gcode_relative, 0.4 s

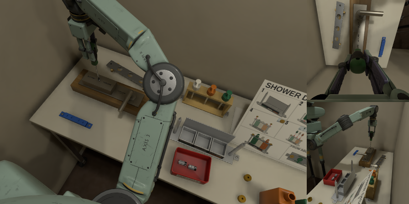R 603 409 256, 0 0 -100, -97 -23 0, 31. Base. Camera 253 -38 797, 47 23 -85, 54 -84 7

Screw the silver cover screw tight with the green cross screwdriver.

G91 G1 X-0.5 Y-0.5 Z5.3 A0.0 B-0.1 C24.3 S21.5
